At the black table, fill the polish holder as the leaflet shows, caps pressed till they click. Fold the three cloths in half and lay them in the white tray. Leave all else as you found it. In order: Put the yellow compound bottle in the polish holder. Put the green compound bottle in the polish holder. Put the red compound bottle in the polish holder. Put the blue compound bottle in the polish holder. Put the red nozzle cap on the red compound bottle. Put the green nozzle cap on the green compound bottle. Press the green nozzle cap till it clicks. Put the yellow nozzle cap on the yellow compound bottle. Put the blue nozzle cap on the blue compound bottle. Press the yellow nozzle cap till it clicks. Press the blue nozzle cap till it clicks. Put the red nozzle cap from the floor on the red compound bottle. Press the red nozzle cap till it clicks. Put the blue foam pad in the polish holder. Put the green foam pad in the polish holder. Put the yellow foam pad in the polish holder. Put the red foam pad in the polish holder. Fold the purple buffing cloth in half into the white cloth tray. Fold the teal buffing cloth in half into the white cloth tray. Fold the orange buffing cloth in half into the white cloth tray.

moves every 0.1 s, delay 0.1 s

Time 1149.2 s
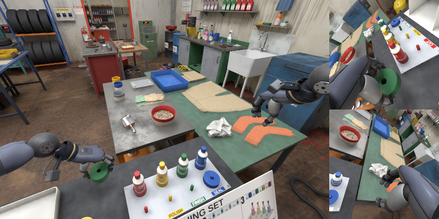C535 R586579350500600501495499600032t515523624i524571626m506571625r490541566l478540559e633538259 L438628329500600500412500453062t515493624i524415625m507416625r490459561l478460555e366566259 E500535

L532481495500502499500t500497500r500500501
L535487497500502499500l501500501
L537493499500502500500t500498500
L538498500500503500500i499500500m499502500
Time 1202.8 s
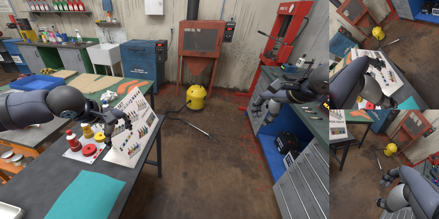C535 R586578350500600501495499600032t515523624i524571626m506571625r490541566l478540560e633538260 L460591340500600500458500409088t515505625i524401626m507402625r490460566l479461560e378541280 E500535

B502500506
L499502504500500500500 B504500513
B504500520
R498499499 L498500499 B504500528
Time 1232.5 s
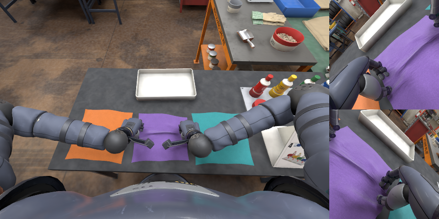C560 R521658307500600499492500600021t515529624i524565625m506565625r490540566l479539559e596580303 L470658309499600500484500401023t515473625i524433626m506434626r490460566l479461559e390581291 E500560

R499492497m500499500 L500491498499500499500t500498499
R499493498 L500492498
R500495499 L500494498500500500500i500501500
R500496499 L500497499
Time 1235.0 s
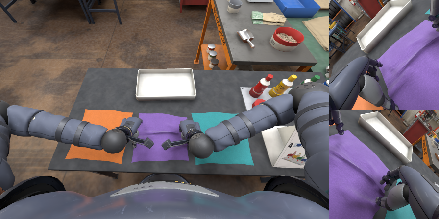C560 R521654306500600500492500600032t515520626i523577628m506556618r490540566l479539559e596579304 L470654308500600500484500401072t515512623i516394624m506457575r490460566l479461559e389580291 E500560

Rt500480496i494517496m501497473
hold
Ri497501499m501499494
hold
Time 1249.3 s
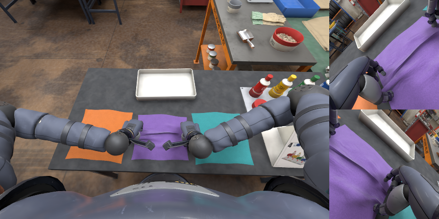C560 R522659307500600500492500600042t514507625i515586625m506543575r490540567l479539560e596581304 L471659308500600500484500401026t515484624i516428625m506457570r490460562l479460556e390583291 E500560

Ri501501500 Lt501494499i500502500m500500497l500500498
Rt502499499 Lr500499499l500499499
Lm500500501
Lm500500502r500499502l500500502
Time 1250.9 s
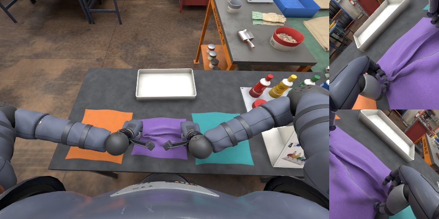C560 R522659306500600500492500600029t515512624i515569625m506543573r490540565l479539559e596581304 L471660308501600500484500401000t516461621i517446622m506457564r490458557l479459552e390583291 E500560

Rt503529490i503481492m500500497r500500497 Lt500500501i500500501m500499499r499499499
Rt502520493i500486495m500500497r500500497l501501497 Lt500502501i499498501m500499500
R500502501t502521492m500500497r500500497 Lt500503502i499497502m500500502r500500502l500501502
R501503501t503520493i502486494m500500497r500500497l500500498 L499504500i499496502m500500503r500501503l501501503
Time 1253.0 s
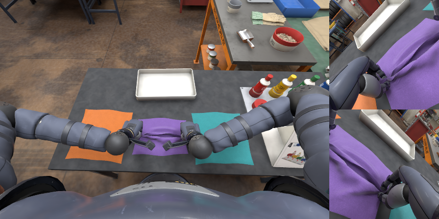C560 R522659306500600500492500600000t515536623i518551624m507544568r490540561l479540555e596581304 L471659308500600500484500401000t516461623i516446624m507457570r490459562l479460557e390583291 E500560

R501503501i504476487m500500497r500501497l500501498 Lm500500497r500500497l501499498
Rm500500497l500501498 Lt502477490m500500497l501499498
Rt504525489m500500497r500501498l500500498 L499504500m500500497r500499497l500500498
Ri505475487m500501498l500501498 Lt502476490i504523489m500500497l500500498
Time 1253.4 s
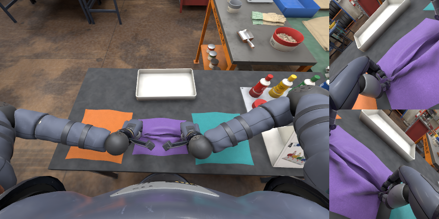C560 R522659306500600499492500600000t515536623i517551624m507544565r490541558l478541553e596581303 L471659308500600500484500401000t516461623i517446624m507457567r490459559l479459554e390583291 E500560

Rr499501498 Lm500500497r500499498l500500498
Rm500501499 Lt502476489m500499498r499499498l500499498
Rt504526489r500501499 Li505524488
Ri505475487 Lt503475489m500499499r500499499
Rr500501500 Lr500499499
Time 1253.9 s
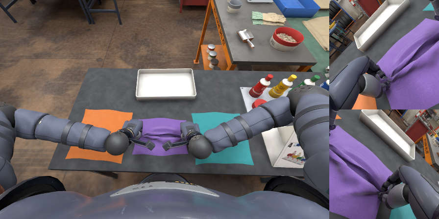C560 R522659306499600500492500600000t515535623i517550625m507545563r490543556l478542551e596581303 L471659308501600500484500401000t516461623i516446624m507455563r490458556l478459551e390583291 E500560

Rt504527489
R502502501i505475487 L498503500
R502500500 L498501500
R502498500t504528488i505474486 L499498500
R501495500 L499495500
R500492500 L500492500
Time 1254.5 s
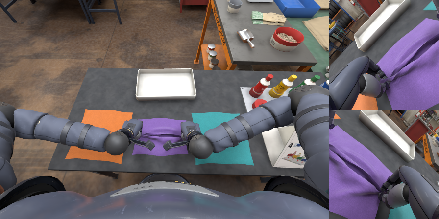C560 R522658306500600499492501600000t515535624i517549625m507545563r490543556l478542551e596581303 L471658308500600500484500401000t516461623i516446624m507455563r490457556l478459551e390583290 E500560

R500490500 L500490500
R500489500 L500489500
R500489500 L500489500
R500489500 L500489500
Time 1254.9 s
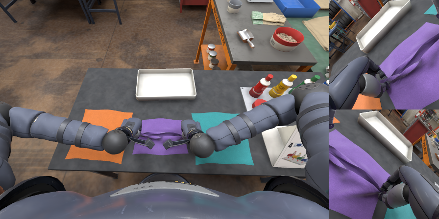C560 R522654306500600500492500600000t515535624i517549625m507545563r490543556l478542551e597579303 L471654308500600500484500401000t516461623i516446624m507455563r490457556l478459551e389581290 E500560

R500489500e499493503 L500490500
R500490500 L500490500
R500491500 L500491500
R500493500 L500492500
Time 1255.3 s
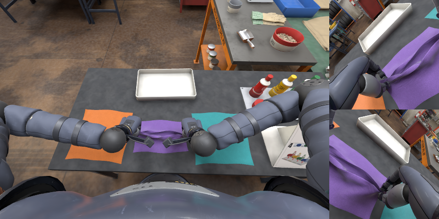C560 R522650306500600500492500600000t515535624i517549625m507545563r490543556l478542551e598577304 L470650308500600500484500401000t516461623i516446624m507455563r490457556l478459551e388579291 E500560

R500495500 L500494500e501495504
R500496500 L500497500e501495504
R500498500 Le501499501
hold
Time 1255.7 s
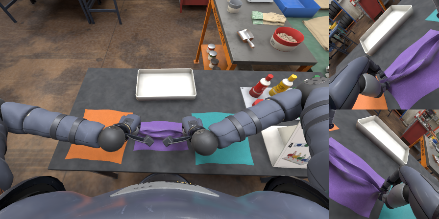C560 R522647306500600500492500600000t515535624i517549625m507545563r490543556l478542551e598576304 L470647308500600500484500401000t516461623i516446624m507455563r490457556l478459551e388577292 E500560

hold
hold
R500497500 L500497500
R500494500 L500494501
R500490501 L500490501
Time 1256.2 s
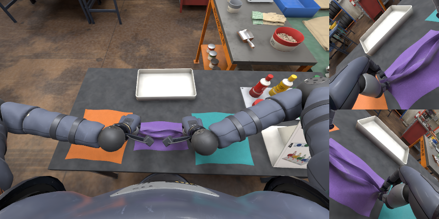C560 R522646306500600500492500600000t515535624i517549625m507545563r490543556l478542551e598575304 L470647308500600500484500401000t516461623i516446624m507455563r490457556l478459551e388577291 E500560

R500488502 L500488501
R500486503501499500500 L500486502
R500485504e501488504 L500485504
R501485507 L501485506
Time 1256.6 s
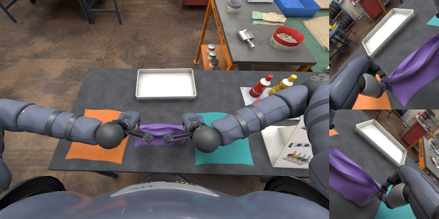C560 R522641307500600500491500600000t515535624i517549625m507545563r490543556l478542551e599573305 L471641309500600500484500401000t516461623i516446624m507455563r490457556l478459551e388575292 E500560

R501486510 L501486509500499500500
R501488513 L500488511
R501491514500499500500 L501490512
R502492515 L501491514e503490505
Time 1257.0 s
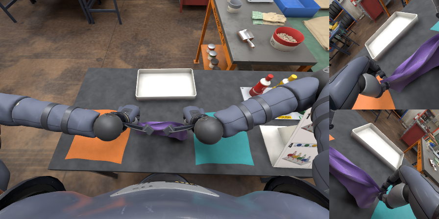C560 R522635312500600500491500600000t515535624i517549625m507545563r490543556l478542551e601567306 L471636313500600500485500401000t516461623i516446624m507455563r490457556l478459551e387572293 E500560

R502493515500499500500 L501492515500499500500e502489506
R502493516 L501493515
R502494516 L501494514501499500500
R501493516500499500500 L501493515
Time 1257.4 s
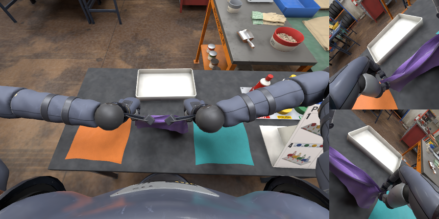C560 R523632319500600500490500599000t515535624i517550625m507545563r490543556l478542551e603563305 L471632319500600500486500401000t516461623i516446624m507455563r490457556l478459551e388568295 E500560

R501493515e502490500 L501493515500499500500
R502493516e503489500 L501493515
R502494516500499500500e502489500 L501493515
R502493516e502492499 L501493514
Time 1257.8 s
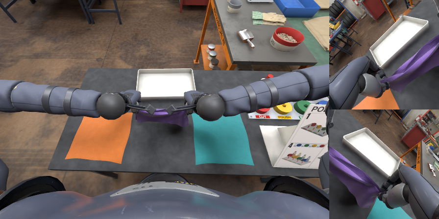C560 R524629326500600500489500599000t515535624i517550625m507545563r490543556l478542551e604559305 L472630326500600500487500401000t516461623i516446624m507455563r490457556l478459551e388565297 E500560

R502493515e501494499 L501493514500499500500
R501494514 L501494513
R501494512500499500500 L501495512
R501496509 L501496510
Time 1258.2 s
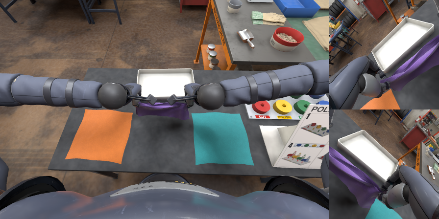C560 R524627332500600500488500599000t515535624i517550625m507545563r490543556l478542551e605556305 L472627332500600500488500401000t516461623i516446624m507455563r490457556l478459551e389563298 E500560

R501497507 L500496507
L500498503
R500499501
hold
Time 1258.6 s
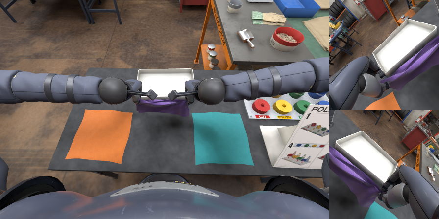C560 R524626334500600500487500599000t515535624i517550625m507545563r490543556l478542551e606554305 L472626334500600500488500401000t516461623i516446624m507455563r490457556l478459551e390562299 E500560

hold
hold
hold
hold
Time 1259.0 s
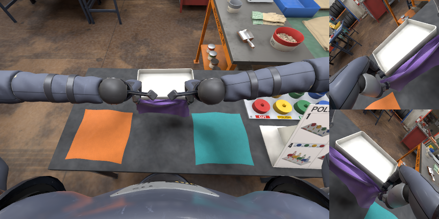C560 R524626335500600500487500599000t515535624i517550625m507545563r490543556l478542551e606554305 L472626334500600500488500401000t516461623i516446624m507455563r490457556l478459551e390562299 E500560

hold
hold
hold
hold
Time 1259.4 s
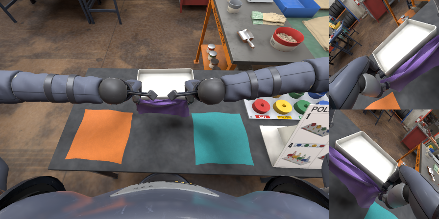C560 R524626334500600500487500599000t515535624i517550625m507545563r490543556l478542551e606554305 L472626334500600500488500401000t516461623i516446624m507455563r490457556l478459551e390562299 E500560

hold
hold
hold
hold
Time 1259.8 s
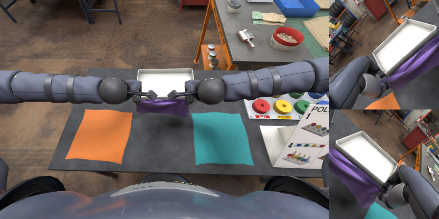C560 R524626334500600500487500599000t515535624i517550625m507545563r490543556l478542551e606554305 L472626334500600500488500401000t516461623i516446624m507455563r490457556l478459551e390562299 E500560

hold
hold
R501500501 L500500501500499500500
R501501503 L500501503
R501502505 L500502504
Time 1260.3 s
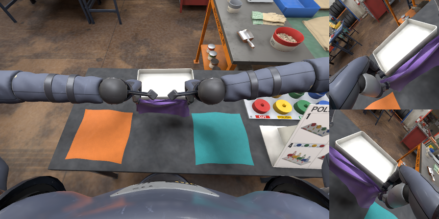C560 R525626335500600500487500599000t515535624i517550625m507545563r490543556l478542551e606554305 L472626335500600500489500401000t516461623i516446624m507455563r490457556l478459551e390562299 E500560

R500503505 L500503505
R500503505 L501503505
R500502505 L501502505
R500502505 L500502505
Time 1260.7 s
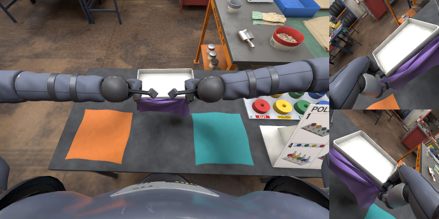C560 R525627337500600500487500599000t515535624i517550625m507545563r490543556l478542551e606555305 L472627337500600500489500401000t516461623i516446624m507455563r490457556l478459551e390563299 E500560

R500502505500499500500 L500502505
R500502505 L500502505
R501502505 L501502505
R501502505 L501502505
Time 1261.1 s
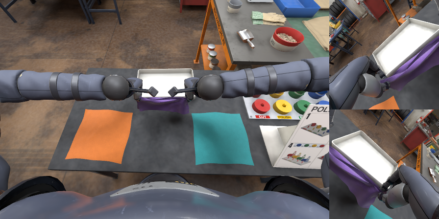C560 R525628339500600500486500599000t515535624i517550625m507545563r490543556l478542551e605555305 L472628339500600500489500401000t516461623i516446624m507455563r490457556l478459551e391563300 E500560

R501502505 L500502504501499500500
R500502505 L500502504
R500503505 L500503505
R500503505e498497502 L500503505
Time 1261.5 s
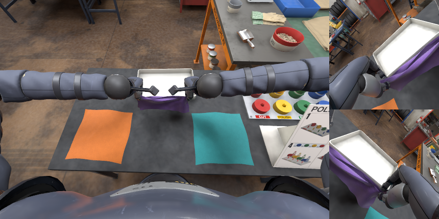C560 R525629342500600500487500599000t515535624i517550625m507545563r490543556l478542551e605556305 L473629341500600501489501401000t516461623i516446624m507455563r490457556l478459551e392564300 E500560

R500502505 L500502505
R501501505 L501502505e503497503
R501502505 L501502505
R501502505 L500502505
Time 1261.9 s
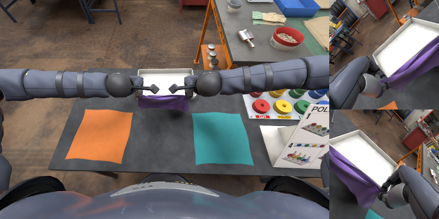C560 R525630344500600500486500599000t515535624i517550625m507545563r490543556l478542551e604555306 L473630343500600500489500401000t516461623i516446624m507455563r490457556l478459551e393564301 E500560

R500502505501499500500 L500502504
R500502505 L500502505500499500500
R501503505 L500502505
R501502505 L500502505
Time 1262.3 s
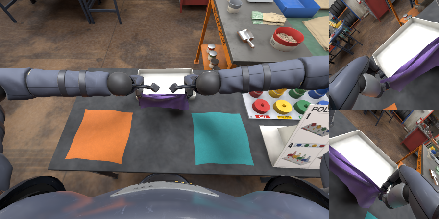C560 R525631346500600501486499599000t515535624i517550625m507545563r490543556l478542551e604555306 L473631346500600500490500400000t516461623i516446624m507455563r490457556l478459551e393564301 E500560

R500502505 L501502505
R500502505 L501503505
R500502505 L500503505
R500502505 L500502504
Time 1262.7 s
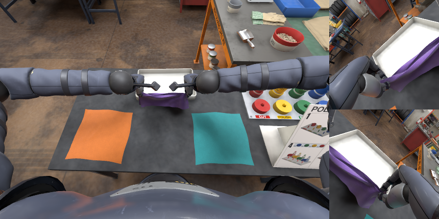C560 R525632348500600501486499599000t515535624i517550625m507545563r490543556l478542551e604556306 L473632348500600500490500400000t516461623i516446624m507455563r490457556l478459551e394564302 E500560

R501502505 L500502504
R501502505 L500502505
R500502505 L501502505
R500503505 L501503505
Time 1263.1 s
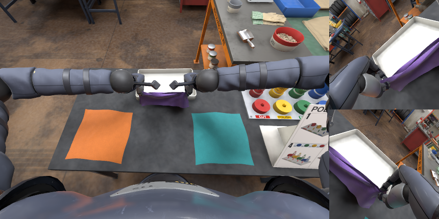C560 R526633351500600501486499599000t515535624i517550625m507545563r490543556l478542551e603556306 L473633350500600500490500400000t516461623i516446624m507455563r490457556l478459551e395565302 E500560

R500503505500499500500 L500503505500499500500
R500502505 L500502505
R501502505 L500502505
R501502505 L500503505499500500500
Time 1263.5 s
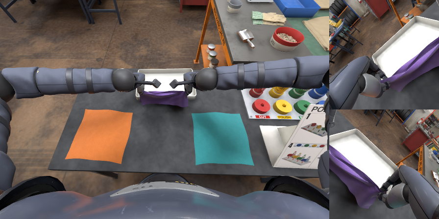C560 R526634353500600501485499599000t515535624i517550625m507545563r490543556l478542551e602557307 L473634352500600500491500400000t516461623i516446624m507455563r490457556l478459551e396565303 E500560

R500502505499500500500 L500503505
R500502505 L500502504
R500502505 L500502504
R500503504 L500502505
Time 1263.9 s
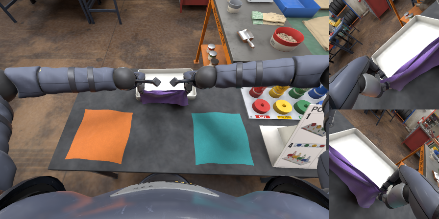C560 R526635355500600500485500599000t515535624i517550625m507545563r490543556l478542551e602557307 L473636354500600499491499400000t516461623i516446624m507455563r490457556l478459551e397566303 E500560

R501503504 L500502505
R501503505 L500503505
R500503505499500500500 L500503505499500500500
R500503505 L500502505
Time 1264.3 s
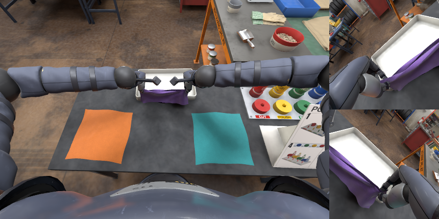C560 R526637357500600500485501599000t515535624i517550625m507545563r490543556l478542551e601558308 L473637356500600499491499400000t516461623i516446624m507455563r490457556l478459551e398566304 E500560

R500502505 L500502505
R500502505e495499503 L500503505
R500502505e496497503 L500503504
R500503505499500500500 L500502504499500500500e503497503
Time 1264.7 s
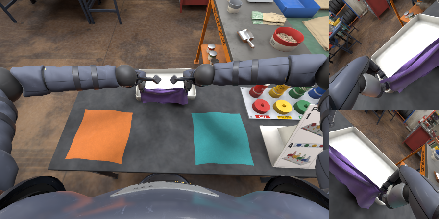C560 R526638360500600499485501599000t515535624i517550625m507545563r490543556l478542551e600558308 L473638359500600498491498400000t516461623i516446624m507455563r490457556l478459551e399567305 E500560

R500503505 L500502505
R500502505 L500502506
R500502505 L500503505
R500503505 L500503504
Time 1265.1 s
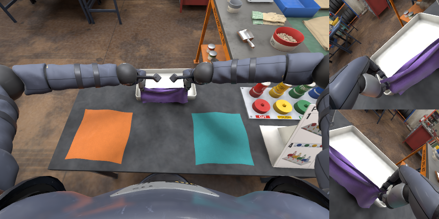C560 R526639362500600498485502599000t515535624i517550625m507545563r490543556l478542551e598558309 L473639361500600497491497400000t516461623i516446624m507455563r490457556l478459551e400566305 E500560

R500503505499500500500 L500503504499500500500
R500503505 L500503505
R500502505 L500502505
R501503504 L500502505
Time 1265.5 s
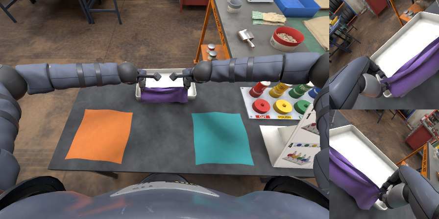C560 R526640364500600497485503599000t515535624i517550625m507545563r490543556l478542551e597558310 L473640363500600496491496400000t516461623i516446624m507455563r490457556l478459551e401567306 E500560

R500503504 L500502505
R500503505499500500500 L500503505499500500500
R500502505 L500503505
R500502505 L500503505
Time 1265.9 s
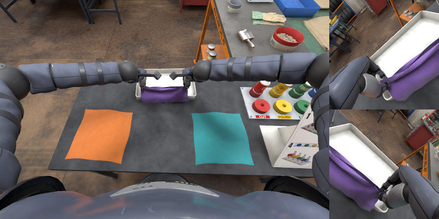C560 R526641366500600496485504599000t515535624i517550625m507545563r490543556l478542551e596559310 L473642365500600495491495400000t516461623i516446624m507455563r490457556l478459551e402567307 E500560

R500503505 L500502504
R500502505 L500502504
R500502505499500500500 L500503505499500500500
R500502505 L500503505
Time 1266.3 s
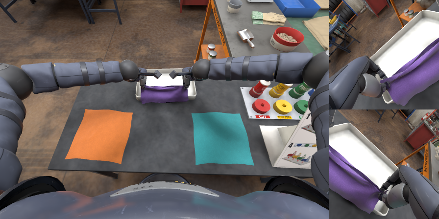C560 R526642368500600495485505599000t515535624i517550625m507545563r490543556l478542551e595560311 L473643367500600495491495401000t516461623i516446624m507455563r490457556l478459551e403568307 E500560

R500503505 L500502505
R500503505 L500503505
R500503505 L499503505499500500500
R500502505499500500500 L500503504
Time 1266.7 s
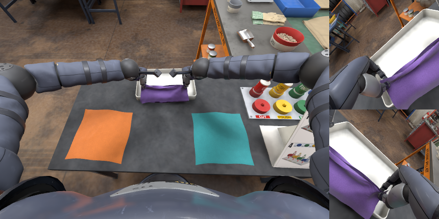C560 R526644370500600495485505599000t515535624i517550625m507545563r490543556l478542551e593560312 L473644369500600494491494401000t516461623i516446624m507455563r490457556l478459551e405568308 E500560

R500502505 L500502505
R500503505 L500503505
R501503505499500500500 L500502505499500500500
R500503505 L500502504
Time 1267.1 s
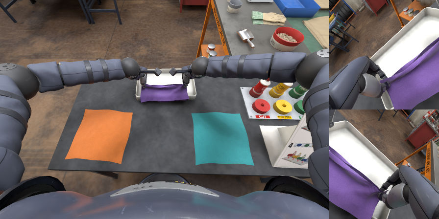C560 R526645373500600493485507599000t515535624i517550625m507545563r490543556l478542551e592561312 L473645371500600493491493401000t516461623i516446624m507455563r490457556l478459551e406569308 E500560

R500502505 L500502505
R500503504499500500500 L500503505499500500500
R500503505 L500503505
R500503505499500500500 L500503505499500500500e505498503
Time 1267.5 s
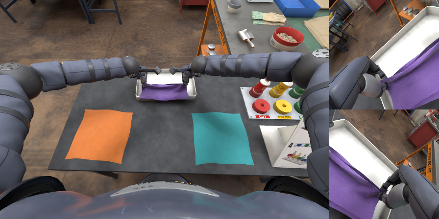C560 R526646375500600492485508598000t515535624i517550625m507545563r490543556l478542551e590561313 L473646373500600491491491401000t516461623i516446624m507455563r490457556l478459551e408569309 E500560

R500503505499500500500 L500503505
R500503505 L500502505499500500500
R500503504499500500500 L500503504
R500502505e494498503 L500502505499500499500
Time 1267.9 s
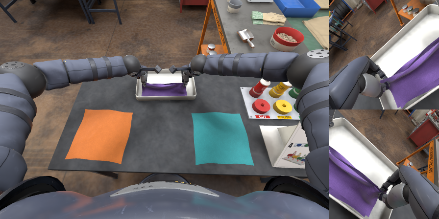C560 R526648377500600491485509598000t515535624i517550625m507545563r490543556l478542551e588562313 L473648376500600490491490401000t516461623i516446624m507455563r490457556l478459551e410569310 E500560

R500502505499500500500 L500503504
R500502505499500500500 L500503505499500500500
R500503505 L500503505
R501503505499500500500 L500502505499500500500
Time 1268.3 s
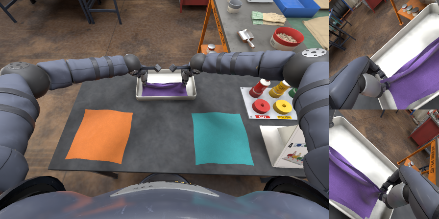C560 R526649379500599489485511598000t515535624i517550625m507545563r490543556l478542551e586562314 L474649378500599489491489401000t516461623i516446624m507455563r490457556l478459551e412570311 E500560

R501503505 L500502504499500500500
R500503505499500500500 L500502505499500500500
R499502505 L500503505499500500500
R499502505499500500500 L499503505499500500500
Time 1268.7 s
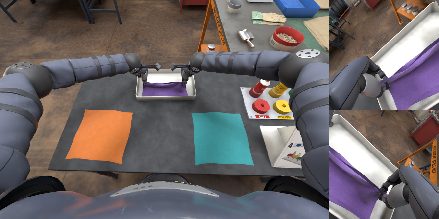C560 R526650381500599487485513598000t515535624i517550625m507545563r490543556l478542551e584563315 L473650380501599487491487401000t516461623i516446624m507455563r490457556l478459551e414570312 E500560

R500503505 L499502505499500500500
R501503505498501500500 L500502505
R501502505 L501502505499500500500
R500502505499500500500 L500502505
